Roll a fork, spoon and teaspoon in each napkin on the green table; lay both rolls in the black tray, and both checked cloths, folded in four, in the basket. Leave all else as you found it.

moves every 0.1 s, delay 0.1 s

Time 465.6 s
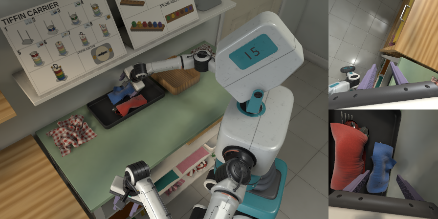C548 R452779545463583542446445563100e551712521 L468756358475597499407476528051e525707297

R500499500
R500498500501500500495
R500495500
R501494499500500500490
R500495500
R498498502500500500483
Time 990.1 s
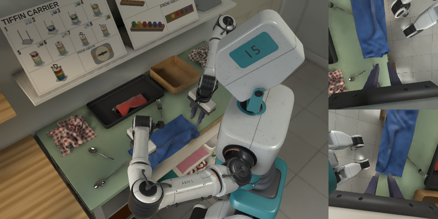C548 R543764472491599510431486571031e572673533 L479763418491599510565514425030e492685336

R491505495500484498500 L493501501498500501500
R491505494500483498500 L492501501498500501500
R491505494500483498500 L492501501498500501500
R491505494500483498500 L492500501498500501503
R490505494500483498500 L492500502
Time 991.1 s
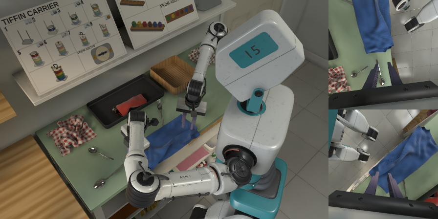C548 R533769466495600505401494515031e564680529 L471763419486599503564511424033e490685343

R491505495500483498500e493503494 L492500502
R491505495500483498500 L492500502499500501500
R491506494500483498500 L492500502498500501500e499496508
R492508494500483498500 L492500502498500502500
R493510494499484499500 L492500502498500502500
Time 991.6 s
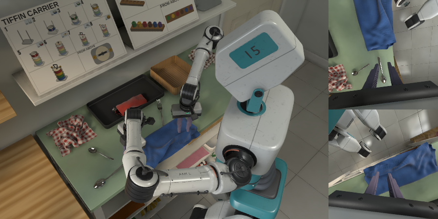C548 R528772463497600504402498482031e560683526 L467764420485599500564510424033e489684347

R493511494499484499500 L492501501
R494512494499484499500 L493501502499500501500
R494512494499484499500 L493500502498500501500
R494512494499484499500 L492500501498500501500
R494512494499485499500 L492500501498499501503
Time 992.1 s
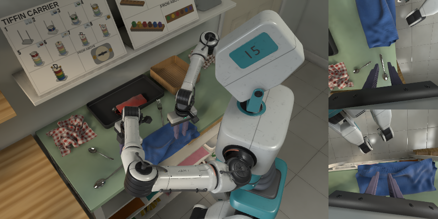C548 R524779460498600502412499452031e556688524 L463764421483598497564509423033e488683350

R494511494499486499500 L492501501498500501500
R495511496499488499500 L492501502498500501500
R497511497500492499500 L493500502498500502500
R499510499 L493500502
R500508500500499500500 L493500501499500501500
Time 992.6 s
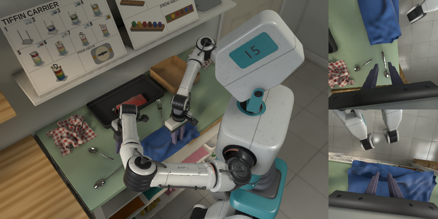C548 R522785457500600501424501435031e552694521 L458764422480598493564507423036e487683354

R500507500 L494500501499500501500
R500505500500500500497 L496500501
R500504500 L497500501
hold
R500501500500500500509 L500500500
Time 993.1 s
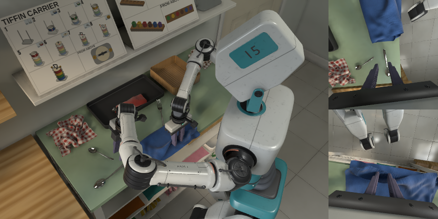C548 R522788457501600501425501434031e552696521 L456764422479598492564507423036e487684356

hold
hold
L500500500499500500500
hold
hold
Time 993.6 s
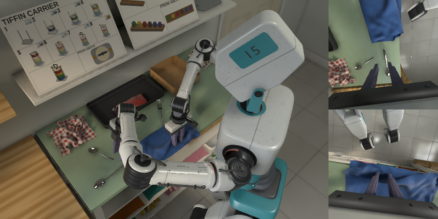C548 R522788457501600501425501434030e552696521 L456764422479597491564507423036e487684356

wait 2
R500501500
R500503500
R500504500
R500503500
R500503500
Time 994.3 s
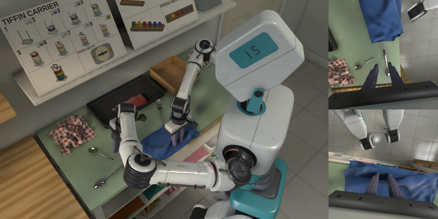C548 R522789457500600501425501434030e551696521 L456764422479597491564507423036e487684357

hold
hold
R500503500500500500495
R500502500
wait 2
R500502500500500500496
hold
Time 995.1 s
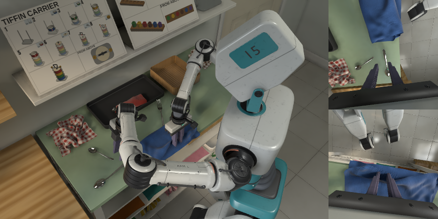C548 R522789457500600500425500434025e552696521 L456764422479597491564507423036e487684357

hold
hold
R501502501500500500495
hold
hold
hold
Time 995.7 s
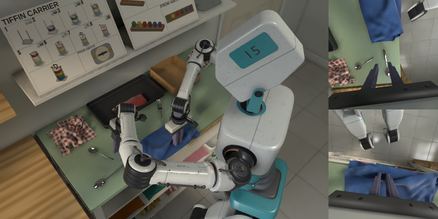C548 R522789457500600500425500434017e552696521 L456764422479597491564507423036e487684357

R500502501501500500496
hold
hold
hold
R500503501500500499497
R500502501500500499506
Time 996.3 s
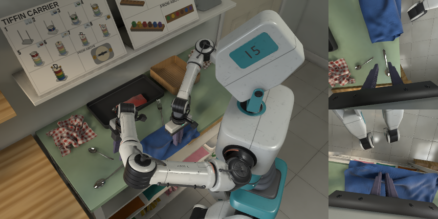C548 R522789457500600500425500434013e551696521 L456764422479597491564507423036e487684357

R501502501500500500490
hold
R501502501500500500510
hold
hold
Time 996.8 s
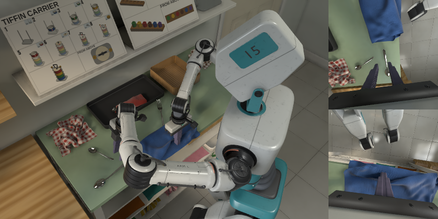C548 R522789457500600500425500434000e552696521 L456764422479597491564507423036e487684357

hold
hold
hold
R501502500501500500497
hold
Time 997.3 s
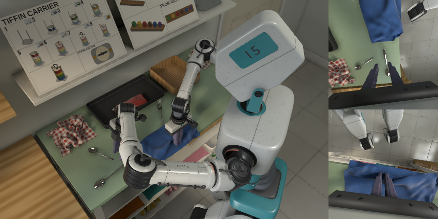C548 R522789457500600500425500434010e552696521 L456764422479597491564507423036e487684357

hold
hold
hold
R500502501500500499504
R500502501500500499495
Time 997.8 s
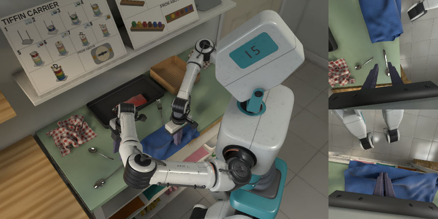C548 R522789457500600500425500434003e551696521 L456764422479597491564507423036e487684357

hold
hold
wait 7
R501500500
R501498500
R502495499
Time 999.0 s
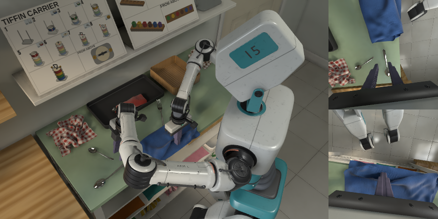C548 R522789457500600500425500434000e551696521 L456764422479597491564507423036e487684357

R502492498
R502491498
R503491498499500500500
R504493496498500499500
R506494495498500498500
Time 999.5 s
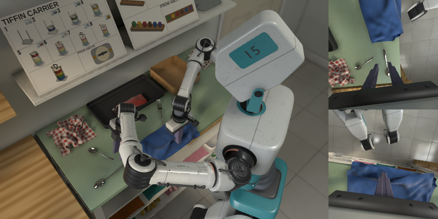C548 R523785456500600500425500434000e552694521 L456764422479597491564507423036e487684357

R507495495498500498500
R507495495498500498500
R506496496498500498500
R503498497498500498500
hold
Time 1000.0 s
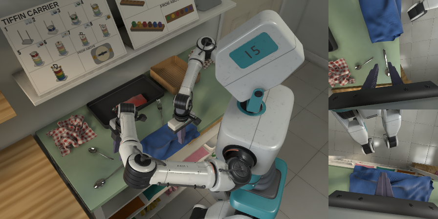C548 R526782453504600496425500434000e553694522 L456764422479597491564507423036e487684357

R501500499
hold
hold
R497501501501500501500
R494502503
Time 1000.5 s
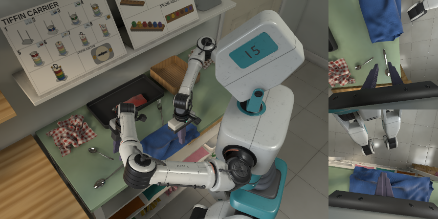C548 R527782453505600495425500434000e553694523 L456764422479597491564507423036e487684357

R490503505502500502500
R488504506503500503500
R488505506503500502500
R490506505502500502500
R493507503
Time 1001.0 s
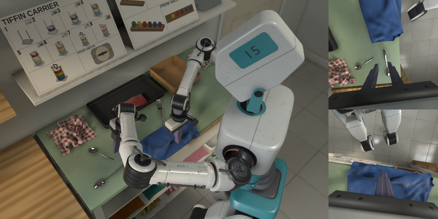C548 R522784455502600499425501434000e552694521 L456764422479597491564507423036e487684357

R496508501
R498508501
R498508501
R498506501
R499504500
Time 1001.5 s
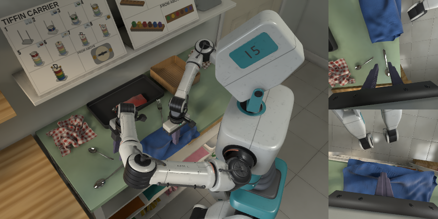C548 R519788456500600500425500434000e551697521 L456764422479597491564507423036e487684357

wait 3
R500501500
hold
R500502500
hold
R501502499
R502502498
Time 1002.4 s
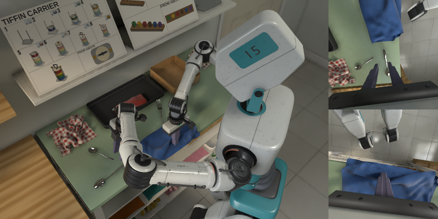C548 R519789457500600500425500434000e551697520 L456764422479597491564507423036e487684357

R503502497
R504502497
R504502497
R504502497
R504502496
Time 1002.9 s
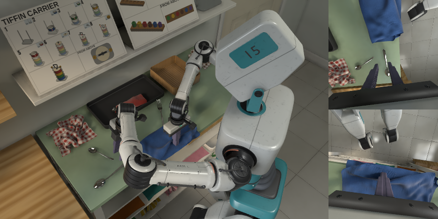C548 R520789456500600500424500434000e551697520 L456764422479597491564507423036e487684357

R505502496
R505502497
R504502497
R504502497
R504502496
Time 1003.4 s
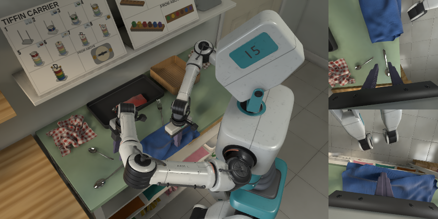C548 R522789454500600500424500434000e550697519 L456764422479597491564507423036e487684357

R504502496
R504502497
R504502497
R504502496
R504502497
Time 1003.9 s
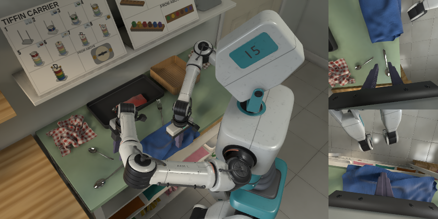C548 R523789453500600500424500434000e550697519 L456764422479597491564507423036e487684357

hold
hold
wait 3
R501499500
R501496500500500499510
R500491501501500500508
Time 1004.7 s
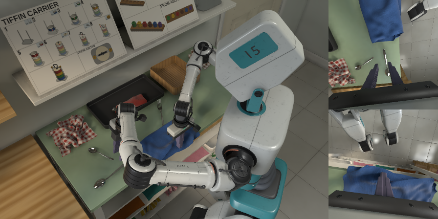C548 R524788452500600500425500434000e550697519 L456764422479597491564507423036e487684357

R500486502501501500513
R500484505500502500500
R499483508499503500510
R499481512500505500500
R499480515500507500521
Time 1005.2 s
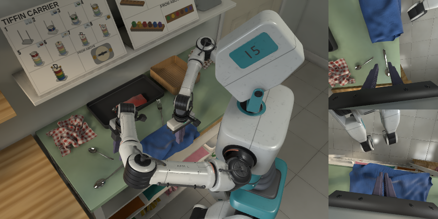C548 R524780455500600500422500437010e552693521 L456764422479597491564507423036e487684357

R499480517500508500500
R499481517500507500503
R499485513500506500500
R499490509500504500500
R500495505501502499500
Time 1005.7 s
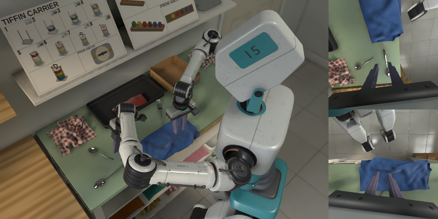C548 R523771463499600500415499448030e559688527 L456764422479597491564507423036e487684357

hold
R500500500500500500500
hold
hold
L501502501499500501500
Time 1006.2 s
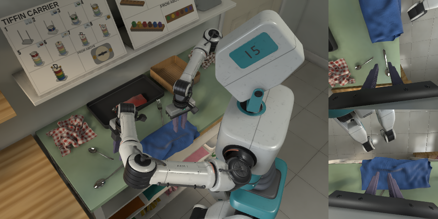C548 R524770464500600500414500449030e559687528 L456764422479597491564507423036e487684357

L503505503497499502500
L506510504495499504500
L508513505494499505497
L509514506493499506500
L509514507492499506495
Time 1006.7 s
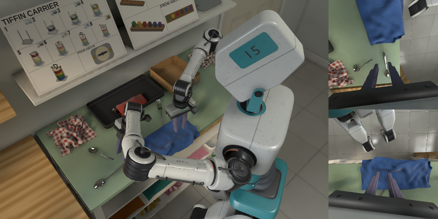C548 R524770464500600500414500449030e559687528 L459769424473595483565505424036e486684363

L510514507492498506500
L509513505493498506500
L506512504494499504500
L503512501496500503500
L500511500e501501509
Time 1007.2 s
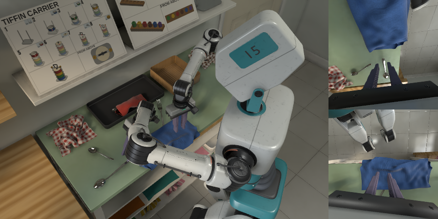C548 R524770464500600500414500449030e559687528 L463776427465589470566501425031e487686378

L497510498499500500500e500502503
L496508497
L496509496
L496509496
L497509497501500500497
